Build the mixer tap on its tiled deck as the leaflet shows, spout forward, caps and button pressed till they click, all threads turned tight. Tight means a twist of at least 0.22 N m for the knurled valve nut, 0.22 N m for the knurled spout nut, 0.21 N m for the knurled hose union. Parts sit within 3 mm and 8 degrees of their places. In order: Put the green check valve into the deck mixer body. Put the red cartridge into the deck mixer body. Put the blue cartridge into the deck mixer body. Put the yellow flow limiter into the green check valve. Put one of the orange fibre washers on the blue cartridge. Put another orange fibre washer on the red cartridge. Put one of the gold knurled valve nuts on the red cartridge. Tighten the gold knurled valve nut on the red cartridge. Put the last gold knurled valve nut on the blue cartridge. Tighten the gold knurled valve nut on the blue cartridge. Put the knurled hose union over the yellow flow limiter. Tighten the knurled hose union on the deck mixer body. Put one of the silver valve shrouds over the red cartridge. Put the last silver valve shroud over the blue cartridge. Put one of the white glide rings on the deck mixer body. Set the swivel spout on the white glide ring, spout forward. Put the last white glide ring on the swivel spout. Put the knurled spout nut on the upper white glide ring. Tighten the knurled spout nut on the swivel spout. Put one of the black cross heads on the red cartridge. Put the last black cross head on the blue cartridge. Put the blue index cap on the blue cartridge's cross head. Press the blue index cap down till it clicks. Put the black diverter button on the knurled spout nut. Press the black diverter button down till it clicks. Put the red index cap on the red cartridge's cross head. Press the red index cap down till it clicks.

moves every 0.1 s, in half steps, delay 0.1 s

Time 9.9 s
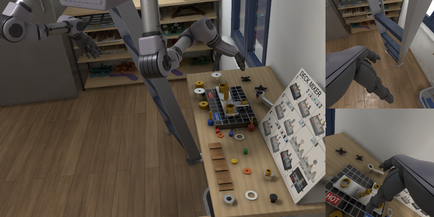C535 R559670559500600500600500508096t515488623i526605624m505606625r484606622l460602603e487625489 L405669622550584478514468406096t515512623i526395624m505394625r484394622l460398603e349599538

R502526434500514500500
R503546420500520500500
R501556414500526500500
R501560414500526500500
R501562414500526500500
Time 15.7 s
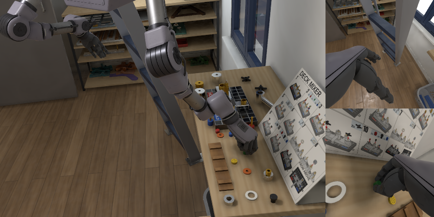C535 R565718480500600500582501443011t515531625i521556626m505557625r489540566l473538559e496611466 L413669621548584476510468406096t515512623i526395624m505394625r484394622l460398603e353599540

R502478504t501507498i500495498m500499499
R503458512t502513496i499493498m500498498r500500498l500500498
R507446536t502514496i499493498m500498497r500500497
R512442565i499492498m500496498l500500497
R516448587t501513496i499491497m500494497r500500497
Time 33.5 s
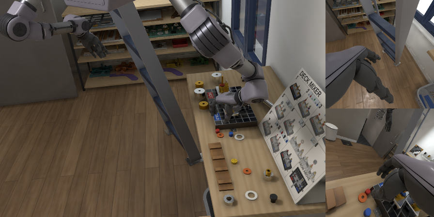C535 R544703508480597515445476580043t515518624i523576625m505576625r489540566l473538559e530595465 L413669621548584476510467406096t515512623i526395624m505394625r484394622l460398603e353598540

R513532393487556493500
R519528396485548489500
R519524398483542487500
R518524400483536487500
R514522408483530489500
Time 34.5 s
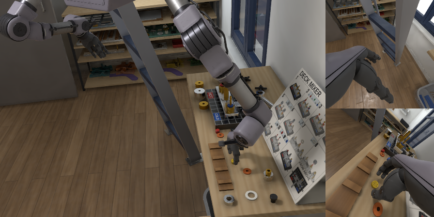C535 R551715468500600500495500600043t515518624i523576625m505576625r489540566l473538559e524595462 L413669621548584476510468406096t515512623i526395624m505394625r484394622l460398603e353599540

hold
R504518504t500501500i500498500m500498500
R504534506t500505500i499495500m500495500
R501532508t500508500i499491500m500492500
R500518502t500511500i499489500m500490500
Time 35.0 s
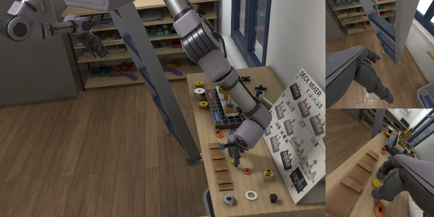C535 R551719469500600500495500600038t515520624i523573625m505573625r489540566l473538559e524600465 L413669621548584476510468406096t515512623i526395624m505394625r484394622l460398603e353599540

R500508498t500510500i499489500m500489500
R500504500t500510500i499494500m500490500
Rt500508500i499493499m500495500
Rt500500499i500496499m500499500
Rt500504498i500494498m500497498r500500498l500500499
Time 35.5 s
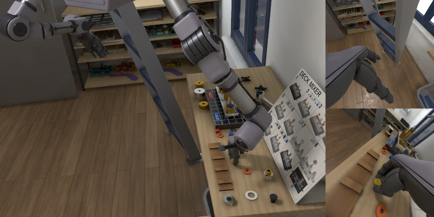C535 R552720469500600501495499600017t515531625i522564626m505562626r489540566l473538559e524603468 L413669621548584476510467406096t515512623i526395624m505394625r484394622l460398603e353599540

Rt501509497i499492498m500494497r500500497l500500497
Rt501513496i499492497m500494497
R500502496i499491498m500494498r500500497
R500500496t501513497r500500497l500500498
R502496498l500500498
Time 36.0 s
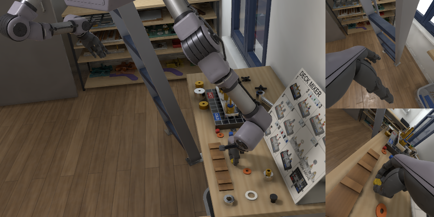C535 R552720469500600501495499600016t515531624i522563626m505561625r489540562l473538556e524603468 L413669621548584476510468406096t515512623i526395624m505394625r484394622l460398603e353599540

R514484499r500500497l500500498
R530468503500496500500t501513496m500494497l500501498
R552460526500492500500
R567458554500486500500r500501497l500501498
R569460580500482500500
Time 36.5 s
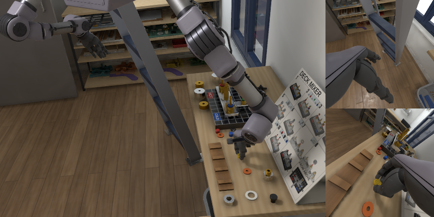C535 R561713474500600500490500599015t515531624i522562626m505560625r489540559l473539553e529595465 L413669621548584476510467406096t515512623i526395624m505394625r484394622l460398603e353599540

R562462589500482500500
R550468594500482500500r500501499l500501499
R547468600500480500500
R541470605502478498500
R535472603502478500500
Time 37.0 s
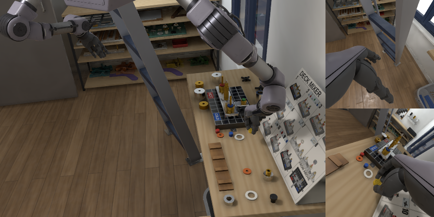C535 R574704500500600500472500596015t515531624i522562626m505560625r488542556l472540552e538591467 L413669621548584476510468406096t515512623i526395624m505394625r484394622l460398603e353599540

R529474606500478500500
R528474610500478500500
R519478609500480500500
R512482611502482500500
R501488610502484500500
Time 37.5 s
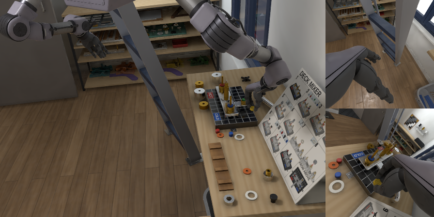C535 R580698526500600500455500589015t515531624i522562626m505560625r488542556l472540552e540597474 L413669621548584476510468406096t515512623i526395624m505394625r484394622l460398603e353599540

R488496599500486500500
R476504576500488498500
R468510549500492498500
R478508520500496500500
hold
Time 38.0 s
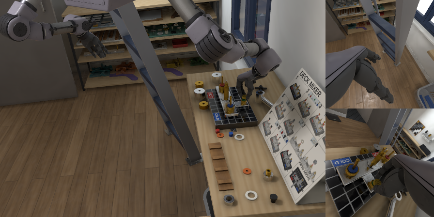C535 R575698545500600500446500584015t515531624i522562626m505560625r488542556l472540552e535609484 L413669621548584476510468406096t515512623i526395624m505394625r484394622l460398603e353599540

hold
hold
hold
hold
R500504500
R502510502
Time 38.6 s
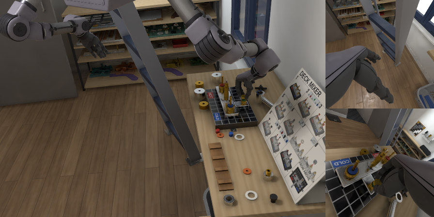C535 R574698546500600500446500584015t515531624i522562626m505560625r488542556l472540552e535610484 L413669621548584476510468406096t515512623i526395624m505394625r484394622l460398603e353599540

R502516502
R500516502
R498510500
hold
hold
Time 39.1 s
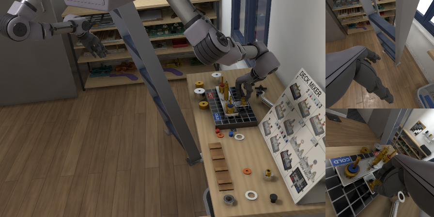C535 R574701546500600500446500584015t515531624i522562626m505560625r488542556l472540552e534613487 L413669621548584476510468406096t515512623i526395624m505394625r484394622l460398603e353599540

R500502500t501510497i500494498m500496499r500501500
Rt500503499i500498499m500499499
R502502500t500499500i500501500m500501500r500499500
Rr500499500
R500500500i500501500m500501500
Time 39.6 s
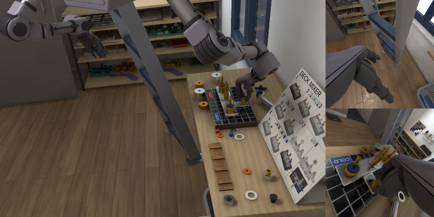C535 R575701546500600500446500584019t515529624i522563626m505562625r488542556l472540552e534613487 L413669621548584476510468406096t515512623i526395624m505394625r484394622l460398603e353599540

Rt500499500i500501500m500501500
Rt500497500i500503500m500503500
R500496498t500493500i501509500m500508500r500499503l500499502
R500476496500496500500t500493500i501508500m500508500r500499505l500499504
R499454486500488500500t500496500i500505499r500499505l500499505
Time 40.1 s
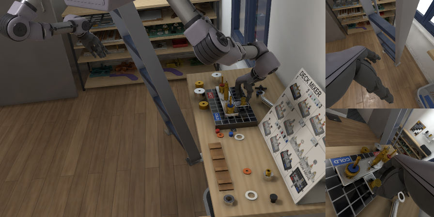C535 R574699546500600500445500584031t515523624i523571626m505569625r488541559l473539553e534611485 L412669621548584476510468406096t515512623i526395624m505394625r484394622l460398603e353599540

R492450455500470500500r500499506l500499505
R485460421500452500500i500499500r500499505l500499504
R481482399498438502500
R481502393498432502500r500500502
R479522393500430502500l500500501
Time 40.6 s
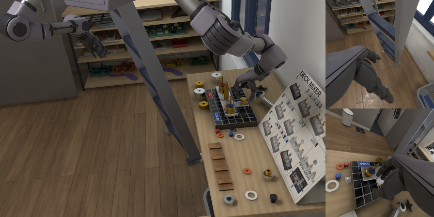C535 R572692529501600500419501558034t514522624i523571626m505571625r489540565l473538559e540600477 L413669621549584476510467406096t515512623i526395624m505394625r484394622l460398603e353598540

R479534391500428500500
R481544401498432500500
R485550417498444500500
R489552443498458500500
R491548465498472500500
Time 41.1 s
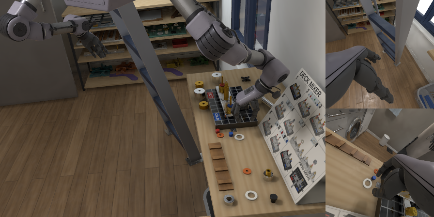C535 R568703503500600501400500502034t514522624i523571626m505571625r489540566l473538560e534607479 L413669621548584476510468406096t515512623i526395624m505394625r484394622l460398603e353599540

R495532486498486500500
hold
hold
hold
hold
hold
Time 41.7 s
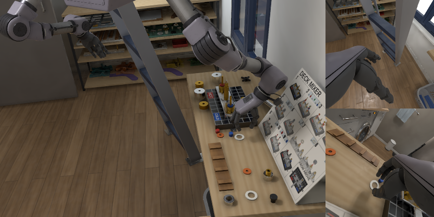C535 R567707501500600500400500496034t514522624i523571626m505571625r489540566l473538560e533610482 L413669621548584476510468406096t515512623i526395624m505394625r484394622l460398603e353599540

Ri500502500m500499500
Rt500492502i501510502m500492496
Rt500480502i502522502m500476477
Rt500471499i502526500m500475462
Rt501473497i503524497m500484460
Rm500494475
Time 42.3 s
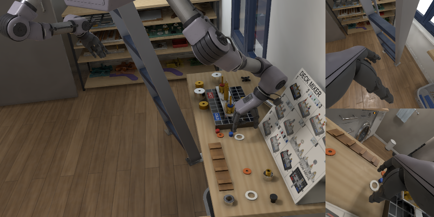C535 R567707501500600500400500496061t515496625i525598627m505545589r489540566l473538560e532610482 L413669621548584476510468406096t515512623i526395624m505394625r484394622l460398603e353599540

Rm500498489
Rm500499494
Rm500500495
R497500490488512499500t500503501i500494501
R492502475468536497500t500507501i499490501
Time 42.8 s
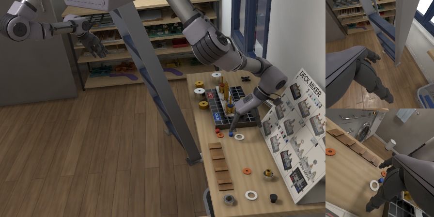C535 R567707501500600499400500496072t515488623i526605625m505543575r489540566l473538560e532610482 L413669621548584476510468406096t515512623i526395624m505394625r484394622l460398603e353599540

R487502463451556492500t500510501i499488501
R482500459443566491500t500511501i499489499
R480498460441568489500t499510499i499490494
R479496462443568489500t500511493i499489489
R479494466445566487500t500511489i499490486
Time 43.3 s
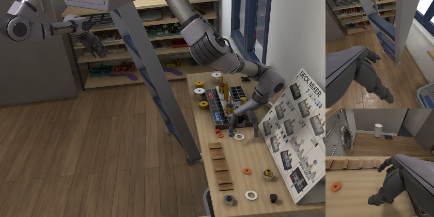C535 R563706488494587451415521548044t515505623i524584620m505543574r489540566l473538560e530611480 L413669621548584476510468406096t515512623i526395624m505394625r484394622l460398603e353599540

R479494470442568485500t500511485i499491489
R478496474444570485500t500510489i500496494
R476496476444570483500t500504494i500496498
R476496478444570481500t500504498
R479498484446568481500t500501500i500496500
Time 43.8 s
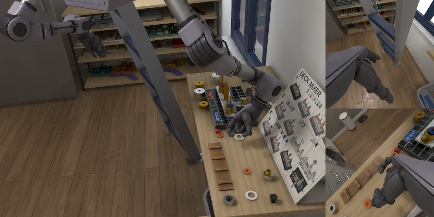C535 R556704480465557426460563567027t515517608i523574609m505543574r489540566l473538560e528610478 L413669621548584476510468406096t515512623i526395624m505394625r484394622l460398603e353599540

R481500486448568478500t500505499i499495499m500500498r500500498l500500498
R481500488450568476500t500501500i500500501m500501500r500500501l500499500
R483502487450568476500i500502500r500500501l500500501
R487504489450568474500m500500501r500500501l500500501
R489508493449570472500i500501500
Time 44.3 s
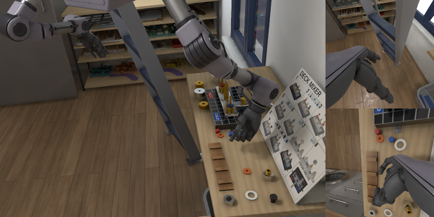C535 R550703477431536438513592538025t515519608i523573609m505544574r489540566l473537560e525610476 L413669621548584476510468406096t515512623i526395624m505394625r484394622l460398603e353599540

R489510493451570470500
R493512491451570470500
R497512488453570468500
R501514488453570466500
R503514486455568466500
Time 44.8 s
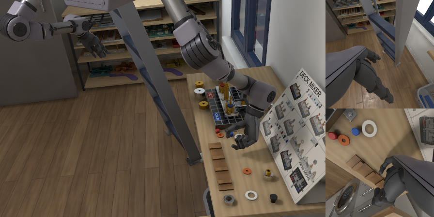C535 R548706476413538470544588484025t515519608i523574610m505544574r489540566l473538560e523609474 L413669621548584476510468406096t515512623i526395624m505394625r484394622l460398603e353599540

R505516486455568464500
R507514483457568464500
R508514481459568461500
R512514477458568459500
R514514475458568457500
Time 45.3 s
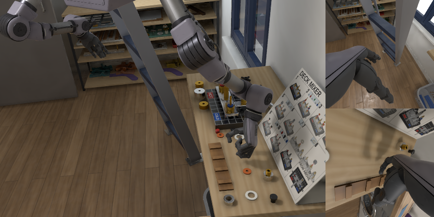C535 R550711473422562504540555427025t515519608i523574610m505544574r489540566l473538560e521608471 L413669621548584476510467406096t515512623i526395624m505394625r484394622l460398603e353599540

R514512471460568457500
R516510471462566457500
R515510467462568455500
R515508465464568453500
R515506461464568451500
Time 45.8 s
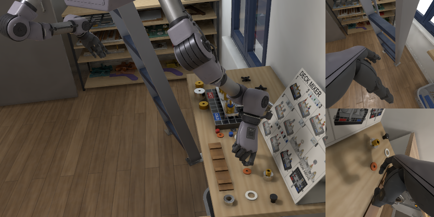C535 R556715464466593514493512401025t515519608i523574610m505544574r489540566l473538560e517608469 L413669621548584476510468406096t515512623i526395624m505394625r484394622l460398603e353599540

R513508461466562455500
R509514465470556458500
R506514475479542468500
R503508488490522483500
hold
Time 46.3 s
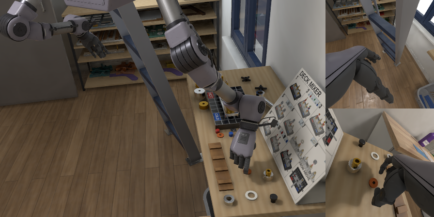C535 R560718456499600501455500411025t515519608i523574610m505544574r489540566l473538560e515610471 L413669621548584476510468406096t515512623i526395624m505394625r484394622l460398603e353599540

hold
hold
R498522500
R498540500
R496540504
R500524500
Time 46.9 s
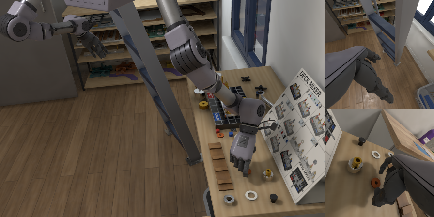C535 R560722456500600501454501411025t515519608i523574610m505544574r489540566l473538560e515614475 L413669621548584476510468406096t515512623i526395624m505394625r484394622l460398603e353599540

R500510498
hold
hold
R498504502500500500500t501502501i500500501
Rt501506501i500496501
hold
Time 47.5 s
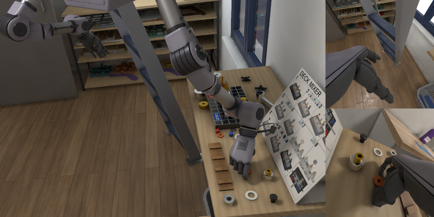C535 R560725456500600500454500411023t515520608i523573609m505544574r489540566l473538560e515617478 L413669621548584476510467406096t515512623i526395624m505394625r484394622l460398603e353599540

R498504500
R498504500i500496501
Ri500496501
Ri500496500
R498504502t500502500i500496500
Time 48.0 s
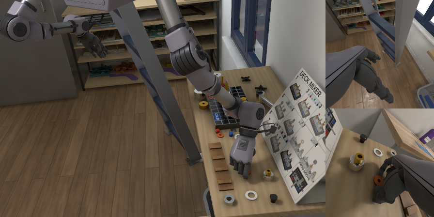C535 R560724456500600500454500411015t516525608i523566609m505544574r489540566l473538560e515617478 L413669621548584476510467406096t515512623i526395624m505394625r484394622l460398603e353599540

Rt500501500i500498500
R498502502m500500499l500500499
R498496502t500503499i500497499m500500497r500500497l500500497
R498490504500498502500
R501478514507488507500t500504499i499496499m500500497r500500497
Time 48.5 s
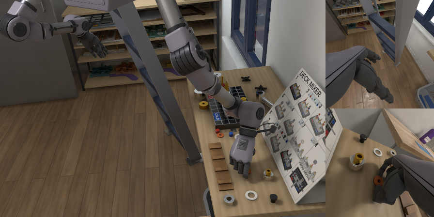C535 R560724456500600500454500411013t516526608i522564609m505544572r489540565l473538558e515616478 L413669621548584476510468406096t515512623i526395624m505394625r484394622l460398603e353599540

R502470528515476517500i500496499m500500497r500500497l500500498
R502474548525460530500t501504499m500500497r500500497l500500498
R502482568533444539500t501505499m500500497l500500498
R499484576540436541500i500496499m500500497r500501497l500500498
R494482573540434541500m500500497l500501498
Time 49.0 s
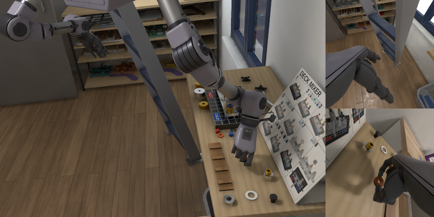C535 R559718469474595515485512402012t515526608i522563609m505544568r489540560l473538555e516611472 L413669621548584476510468406096t515512623i526395624m505394625r484394622l460398603e353599540

R492480567539432539500m500500497
R492480569541432539500m500501498r500501499l500501499
R489476561541432537500
R489474559541430535500
R489472553541430533500
